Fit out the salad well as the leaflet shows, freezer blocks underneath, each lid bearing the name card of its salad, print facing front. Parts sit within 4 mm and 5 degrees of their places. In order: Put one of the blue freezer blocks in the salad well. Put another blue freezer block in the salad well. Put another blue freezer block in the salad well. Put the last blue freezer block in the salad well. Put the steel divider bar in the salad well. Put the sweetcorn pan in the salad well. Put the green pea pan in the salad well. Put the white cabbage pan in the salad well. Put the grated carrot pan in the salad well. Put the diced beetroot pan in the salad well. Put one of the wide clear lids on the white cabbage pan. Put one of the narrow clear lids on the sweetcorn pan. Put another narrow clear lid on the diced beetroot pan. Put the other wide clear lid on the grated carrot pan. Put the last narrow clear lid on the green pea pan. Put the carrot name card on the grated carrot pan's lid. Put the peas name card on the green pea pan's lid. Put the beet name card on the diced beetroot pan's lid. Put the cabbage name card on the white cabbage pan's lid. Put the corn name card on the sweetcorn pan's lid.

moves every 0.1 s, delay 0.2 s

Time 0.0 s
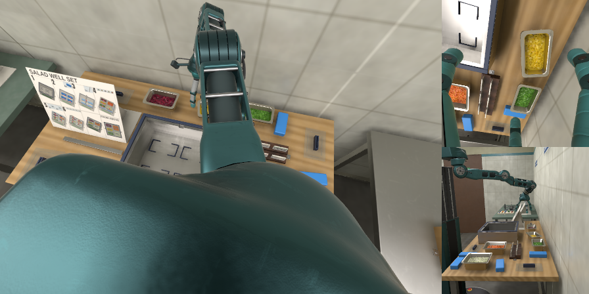C566 R484647380500600500549500587148t500416653i573542653m427542653e498569333

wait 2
R499501501501499501500
R498502504503497502500
R497503507505495503500
R496505510506494504500
R495506512508492504500
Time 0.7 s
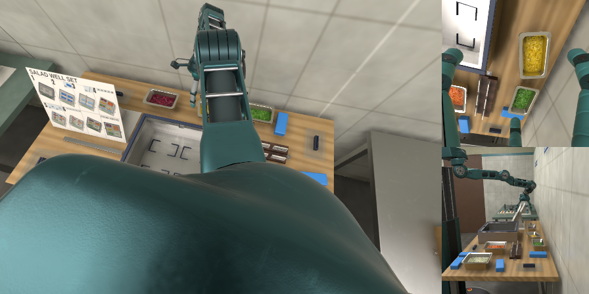C566 R483648381498600503547499588148t500416653i573542653m427542653e498569333

R494508514510489505500
R492506517512486506500
R491508518513485507500
R490507520515483507500
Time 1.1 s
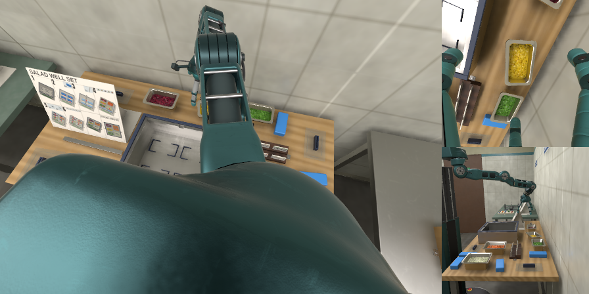C566 R481650387491599514535490593148t500416653i573542653m427542653e498571333

R489507520516480507500
R487505520518478507500
R487506519518476507500
R486504518519474506500
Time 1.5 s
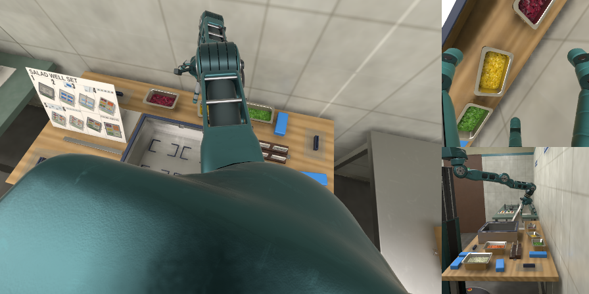C566 R476653395475592530512473595148t500416653i573542653m427542653e498575332

R487505514519471505500e501518495
R486503513521469504500e500510498
R488505509521468502500e500513498
R488505506521467501500e500514496
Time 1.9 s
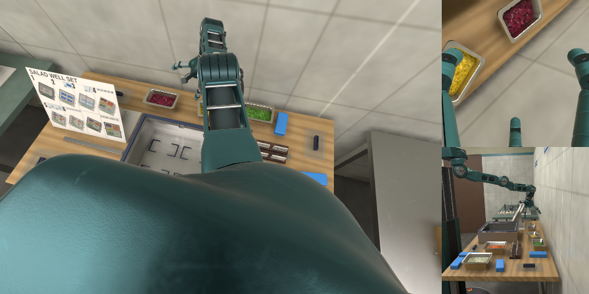C566 R470654402454580539480448583148t500416653i573542653m427542653e498580331

R490506502520465499500e500514495
R493507499520464497500e500515495
R495510496520463495500e500516495
R498511494519463494500e500515494
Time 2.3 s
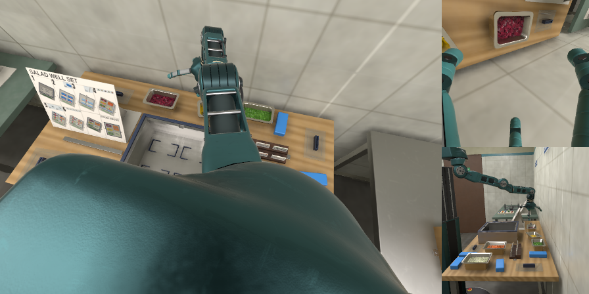C566 R465656404436569534448429547148t500416653i573542653m427542653e499586329

R502514492518462492500
R506515492518463490500
R510516492517464488500
R513519492516464486500
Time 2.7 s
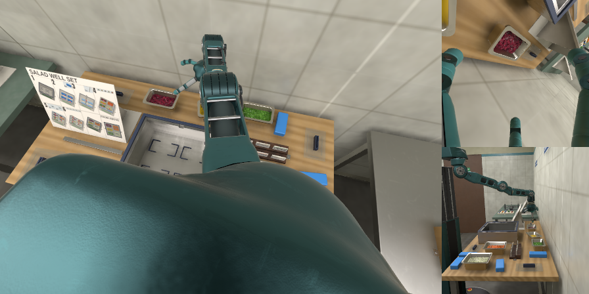C566 R464661400429569515430429494148t500416653i573542653m427542653e499591328

R516517494515465486500
R519518494514467485500
R521517497513469484500
R522516499512471483500
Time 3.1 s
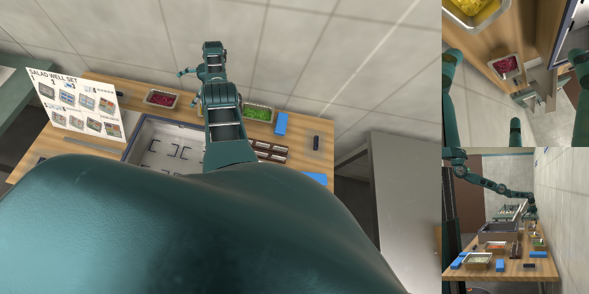C566 R470669397440580498434449445148t500416653i573542653m427542653e499596325

R523513501511473483500
R523512502510475483500
R522509504509477484500
R521508504508479485500
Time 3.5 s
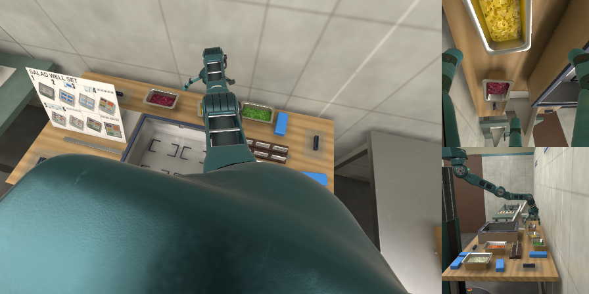C566 R480675396463593492454474415148t500416653i573542653m427542653e499602322

R519506505507482486500
R517504506506485487500
R515503505505487489500
R512502504504489491500
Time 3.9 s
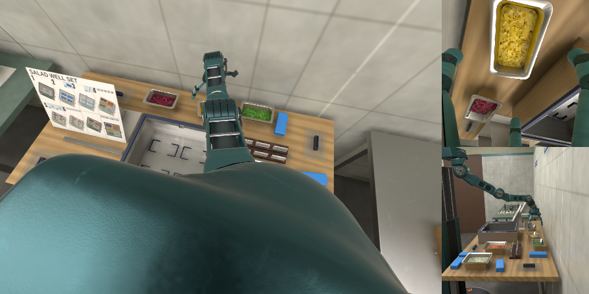C566 R489678399485599495476491403148t500416653i573542653m427542653e499605320

R510501504504492493500
R507500503503494495500
R504501501502497497500
hold
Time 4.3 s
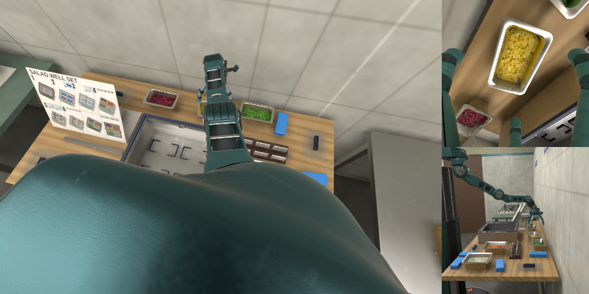C566 R494679401498600499490499401148t500416653i573542653m427542653e499607319

R500500500500500499500
hold
hold
R509501499500501500500t500502500i498499500m502499500
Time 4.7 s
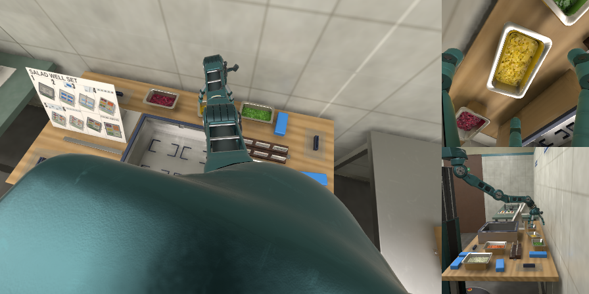C566 R495679401500600500492500400148t500416653i573542653m427542653e499608319

R521502497500504500500t500508500i493496500m507496500
R534504493500506501500t500512500i490494500m510494500
R543505491500508501500t500511500i490494500m510494500
R550506488500509500500t500508500i491495500m509495500
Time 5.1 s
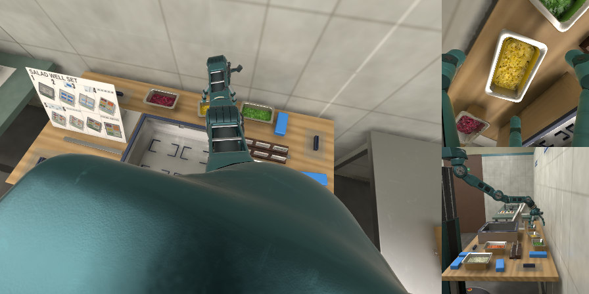C566 R500680400500600500489500401141t500421653i568539653m432539653e501609318

R552505486500510500500t500505500i491495500m509495500
R552506483499511500500t500505500i491495500m509495500
R551506482500511500500t500506500i491495500m509495500
R550506479500510499500t500507500i491495500m509495500
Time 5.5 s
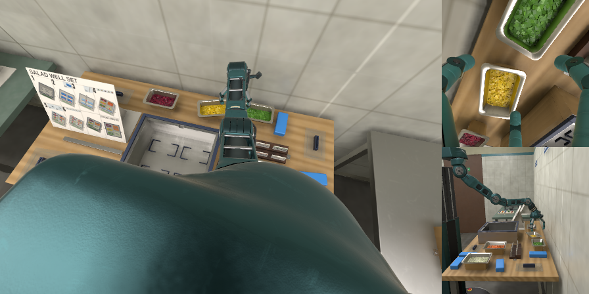C566 R520682395499600500476500403116t500432653i556533653m444533653e510615313

R550507477500510499500t500508500i496498500m504498500
R549506475499511500500t500508500i496498500m504498500
R548506474499511500500t500502500i499500500m501500500
R547506472500511500500t500503500i489493499m511493499
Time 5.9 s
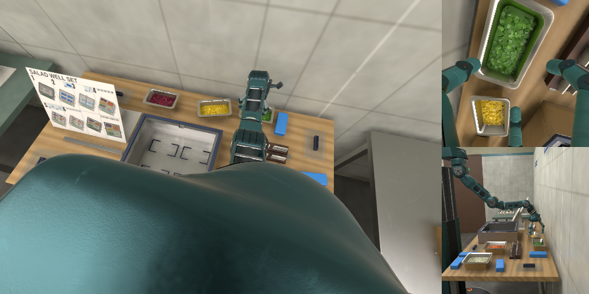C566 R541685386500600500462500408097t500440653i548528653m452528653e518621306

R546506470500511499500t500499500i499499500m501499500
R544507467500511499500t500504500
R543507466500511500500
R541507465500511500500
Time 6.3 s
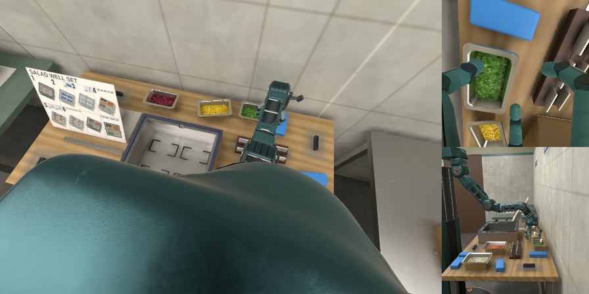C566 R560687374500600500447500415087t500443653i543525653m457525653e525625299

R540506464499511500500
R538507461499511500500
R537506460500512499500
R534507457500512499500
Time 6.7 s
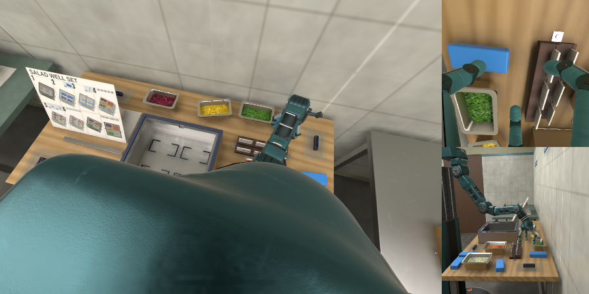C566 R577690360499600500435499424090t500446653i546526653m454526653e531629291

R533506456499512500500
R530507455499512500500
R529507454500512500500
R526507452500512500500
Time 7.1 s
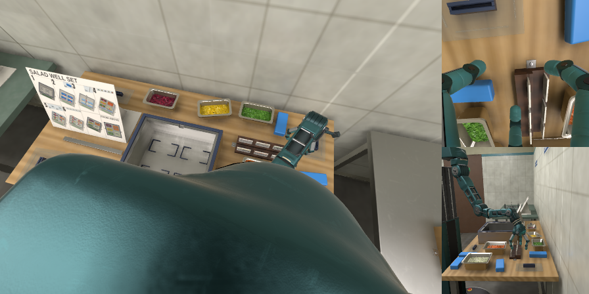C566 R591692342499600500423499436090t500446653i546526653m454526653e534633282

R524506452499512500500
R520506455499511499500
R516506459499510499500
R512505469500507500500
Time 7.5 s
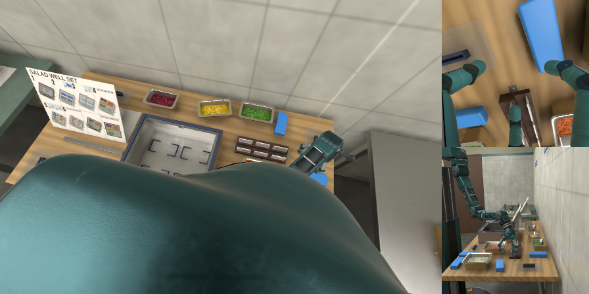C566 R601695323499600500413499451090t500446653i546526653m454526653e535636273

R508503479500505500500
R504501490
hold
hold
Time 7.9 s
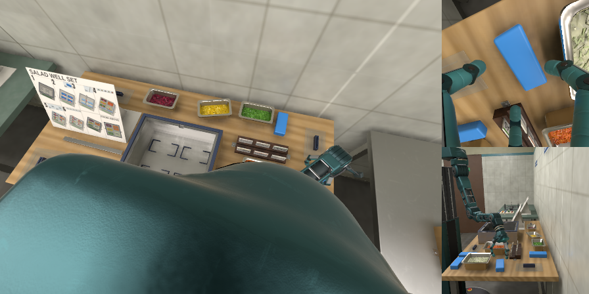C566 R606697311499600501409500459090t500446653i546526653m454526653e535638268

hold
R498511501499501500500
R498522501
R498532501500501499500
R499534500
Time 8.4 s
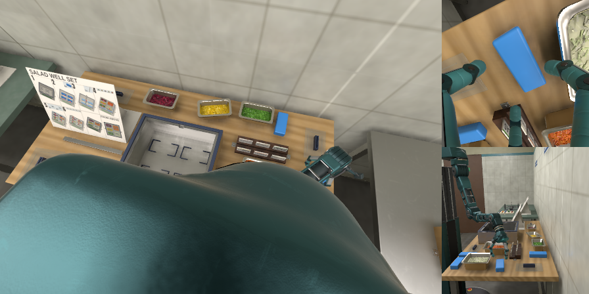C566 R606698311500600500409500459090t500446653i546526653m454526653e535638268

R498530500
R500520500
R500510500
hold
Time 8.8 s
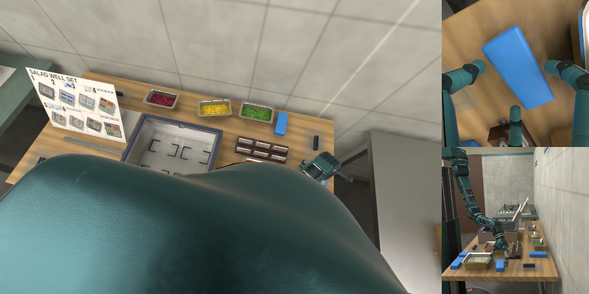C566 R605711311500600499408500460090t500446653i546526653m454526653e535637268

hold
hold
Rt500502500i498499500m502499500
Rt500508500i493496500m507496500
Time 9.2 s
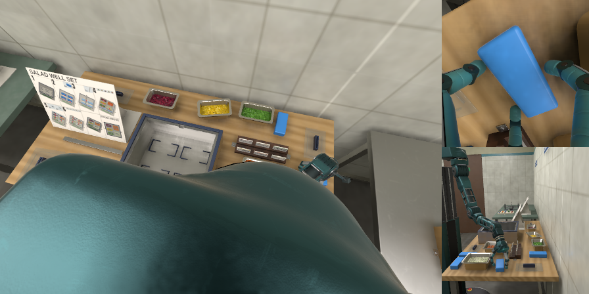C566 R605714311501600500408500460090t500446653i546526653m454526653e536637269

Rt500512500i490494500m510494500
Rt500512500i490494500m510494500
Rt500501499i497498499m503499499
Rt500504498i491495498m507496498
Rt500509497i484491496m513492496
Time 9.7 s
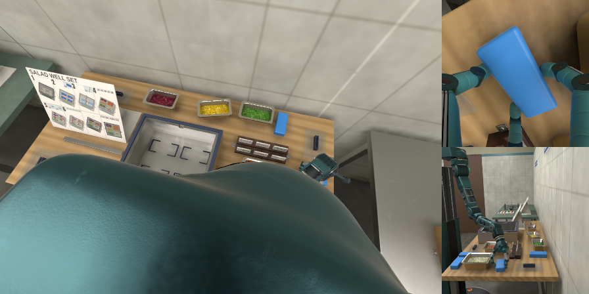C566 R605714311500600500408500460073t500456653i540523653m462522653e536637269

Ri483490496m514492496
Ri484491496
hold
R501498500
R501492500
R500483500
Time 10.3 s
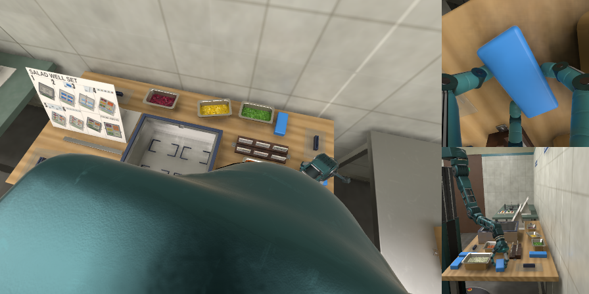C566 R605714311500600500408500460068t500459651i540523653m466520651e536637269

R499470501
R497460504500501500500
R489462517500504500500
R477471530499508501500
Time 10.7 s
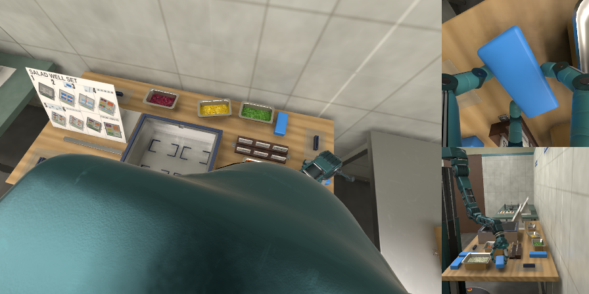C566 R605705312501600500408501460067t500460651i541523653m467519651e534638268

R468478539499510501500
R464481541500510500500
R461483538500510500500
R458483535500510501500
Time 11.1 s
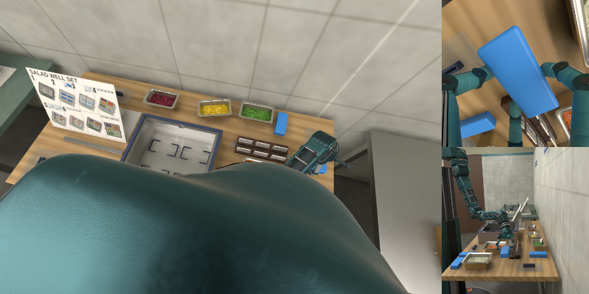C566 R595694324500600500404500471067t500460651i541523652m467519651e531638272

R455483532500510501500
R454483529500510500500
R452484526500510500500
R451484523500510501500
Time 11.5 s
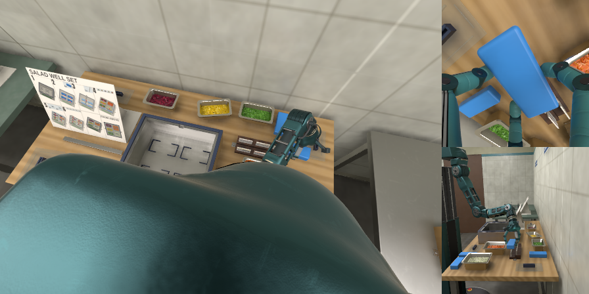C566 R578687338500600500401500485067t500460651i541523653m467519651e526637279

R449484520499510501500
R448484517499509501500
R447485514500509501500
R447485510500509501500
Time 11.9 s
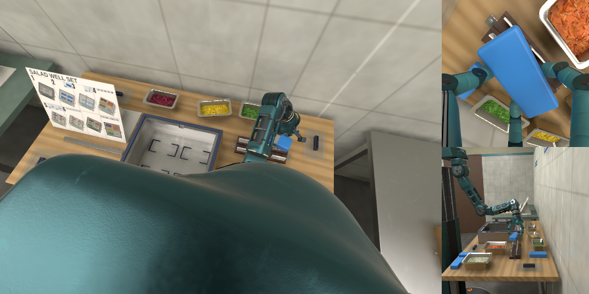C566 R557681347501600500400501499067t500460651i541523653m467519651e519636284

R450486507500509501500
R455487505499507501500
R466491503499505501500
R478494501499504501500
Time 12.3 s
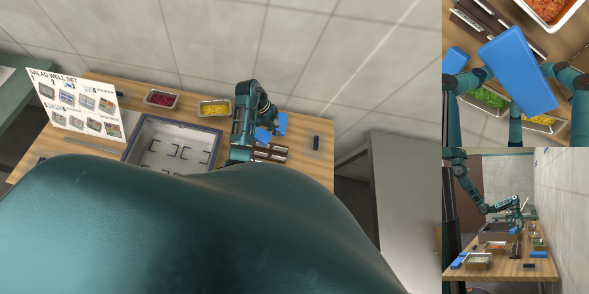C566 R536675351500600501401500512067t500460651i541523653m467519651e512635289

R489497500
hold
R500499500
hold
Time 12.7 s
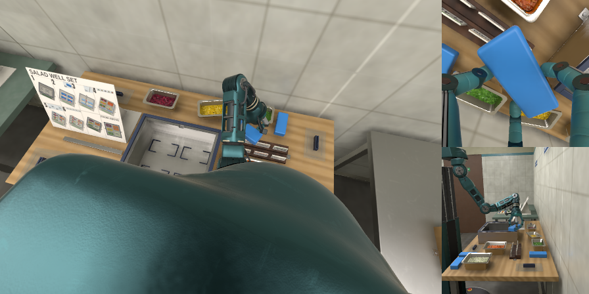C566 R528673351500600500401500517067t500460651i541523653m467519651e508634291

B500500501
B498500508
B495500523
B492500540
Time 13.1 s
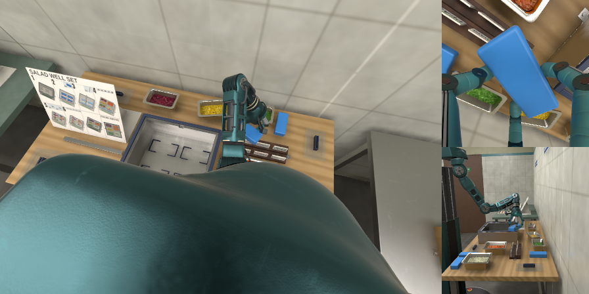C566 R528673351500600500401500517067t500460651i541523653m467519651e508634291

R498498499 B489499555
R497498499 B486499566
B484499572
B484499574
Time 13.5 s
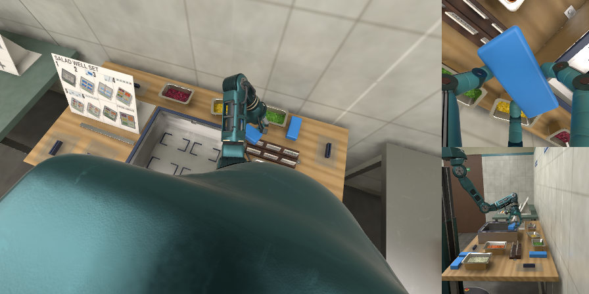C566 R528673351499600499401499516067t500460651i541523653m467519651e509634291

B484499574
B486499568
B488499559
B490499545
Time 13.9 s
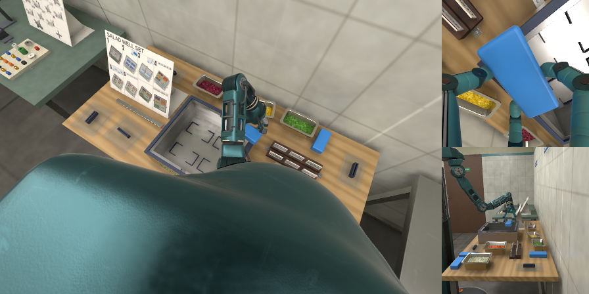C566 R528673351500600500401500516067t500460651i541523653m467519651e510634292

B493500530
R502500500
hold
hold
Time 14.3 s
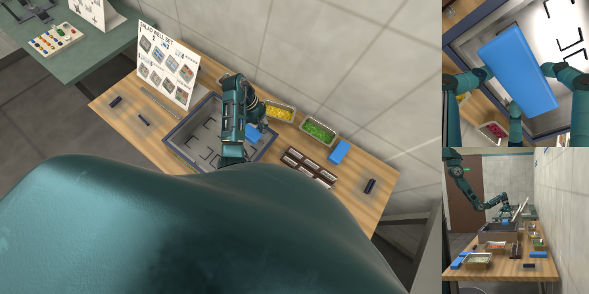C566 R528673351500600500401500516067t500460651i541523653m467519651e509634292

hold
hold
hold
R500504499
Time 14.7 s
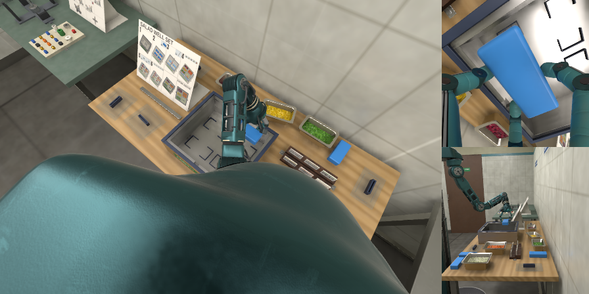C566 R528673351499600499401500516067t500460651i541523653m467519651e507634291

R501509499
R501511499
R501509500501500499500
R500505499
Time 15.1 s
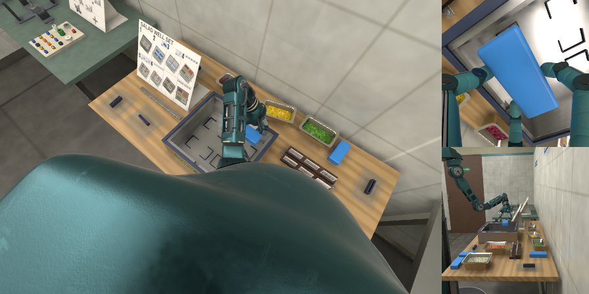C566 R528675351499600499401500516067t500460651i541523653m467519651e508634291

hold
hold
hold
R500510502499500500500
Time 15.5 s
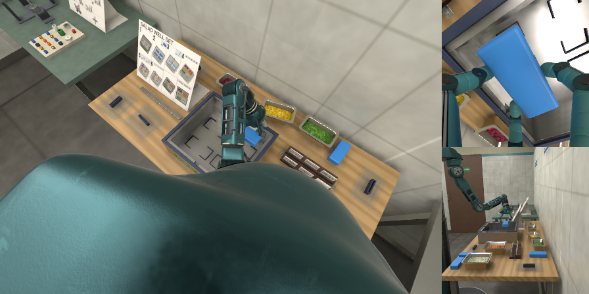C566 R528677351500600500401500517067t500460651i541523653m467519651e508635289

R500522503
R499535503499501501500
R499543501
R500547500
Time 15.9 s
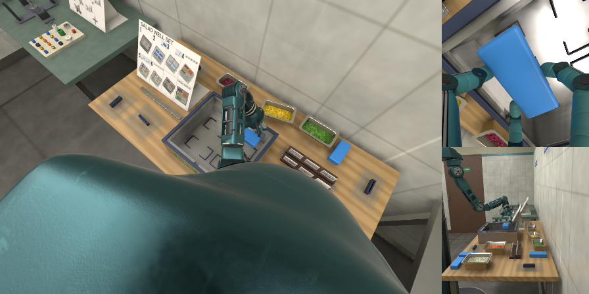C566 R528683352500600499401501517067t500460651i541523653m467519651e508634290

R500545499
R500534500
R500523500
R500511501m509495498
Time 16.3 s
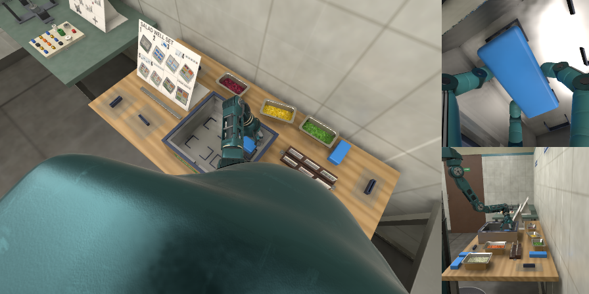C566 R528702352500600499402500517067t500460651i541523653m467519651e508634290

R500503500
hold
hold
R500500500499500501500
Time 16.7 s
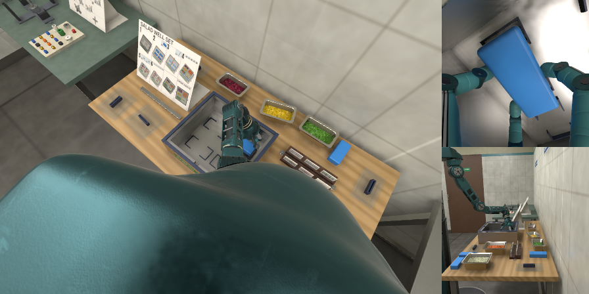C566 R528707352500600499402500517067t500460651i541523653m467519651e508633291

R500502500498500502500
R501503500498500503500
R501503499498500503500
R500503500
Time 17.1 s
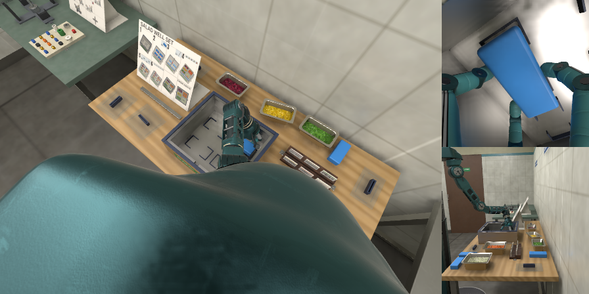C566 R528707352498600497402498517067t500460651i541523653m467519651e508633292

R500504500
R500503500500500501500
R500502500
R502501500500500500500
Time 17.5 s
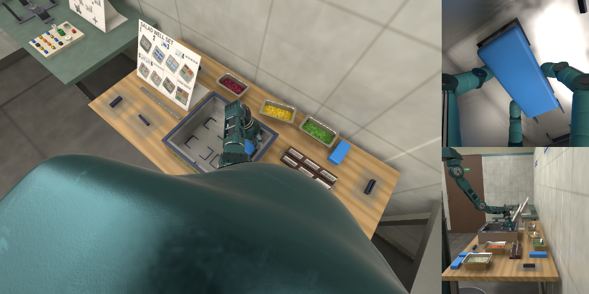C566 R528709352496600496402496517067t500460651i541523653m467519651e509632294

R504500500501500499500
R503501499501500497500
R500502499502500496500
R498504499502500496500
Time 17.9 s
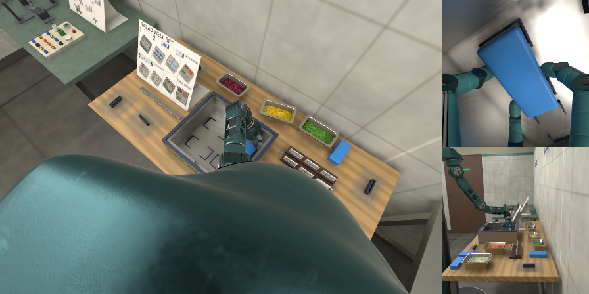C566 R529710352496600497402496517067t500460651i541524652m467519651e509632294

R498505499502500497500
R498504499
hold
hold
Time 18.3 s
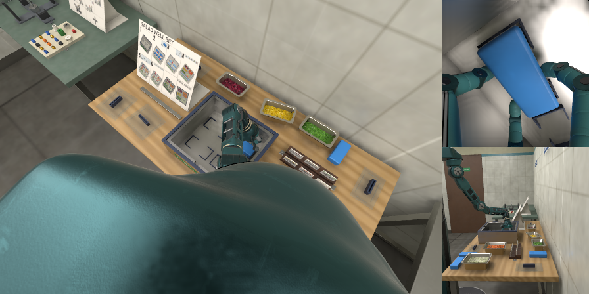C566 R529712352501600500402501518067t500460651i541524652m467519651e508633293

R500500500
Rt500501500i488493498m503498499
Rt500493501i498499500m494503501
Rt500487501i504503500m488507501
Rt500487501i505503500m487508501
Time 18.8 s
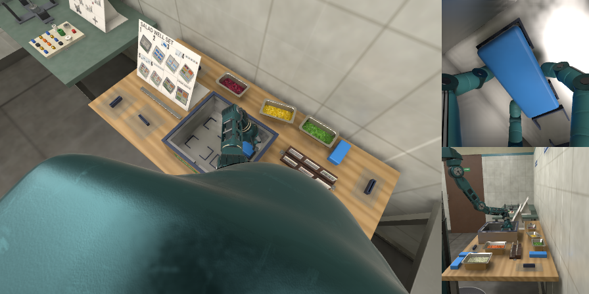C566 R528712352501600500402501517067t500460651i541524652m467519651e508633293

Rt500491501i506503500m489506501
Rt500497500i503502500m495503500
Rm499501500
R500498500
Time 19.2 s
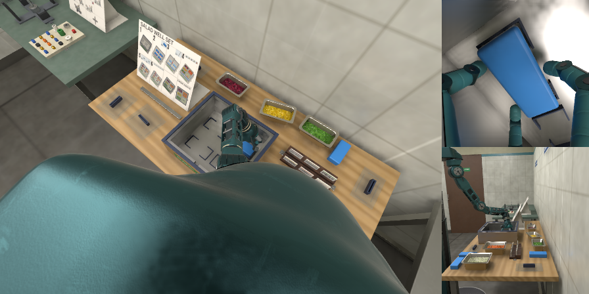C566 R528712352501600500402501517089t500447653i545526653m455526652e508633293

R500490499
R500479499
R500465500
R502454500500501500500
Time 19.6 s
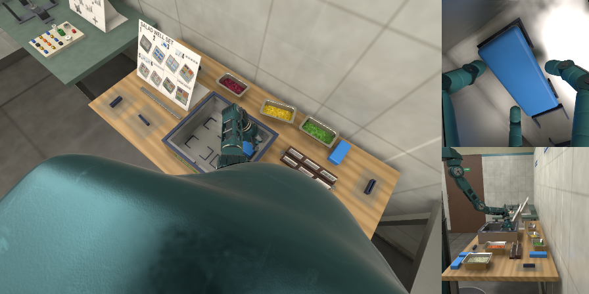C566 R529710352501600500402501517091t500446652i547527653m453527653e508633292

R509449497500503500500
R518450492500506500500
R531458486500510501500
R540468481499514502500
